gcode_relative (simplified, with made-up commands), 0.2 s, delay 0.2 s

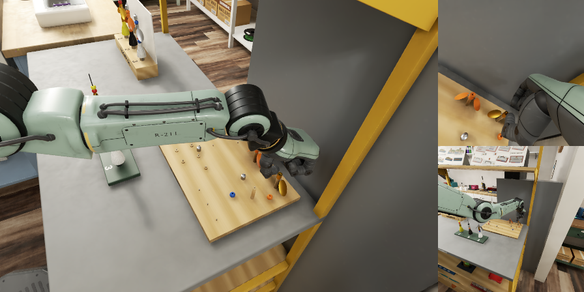R 801 -356 82, 6 -2 -100, 95 -30 6, 10, tips 22 36 128, 23 77 131, 8 52 90, -13 48 79. Base. Camera 408 -553 570, 48 51 -72, 77 -64 6

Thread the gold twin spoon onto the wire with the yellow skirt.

G91 G1 X-0.1 Y0.0 Z-11.9 A0.0 B0.0 C0.0 S10.1
